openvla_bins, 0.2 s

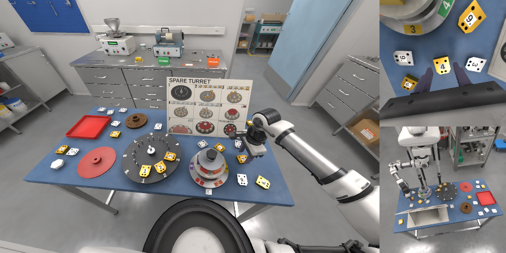R 248 132 580, -1 69 72, -14 -71 69, 50. Base. Head 8 46. Camera 551, 0 -69 -72

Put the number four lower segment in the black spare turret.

128 129 129 128 128 128 116 128 128 128 128 128
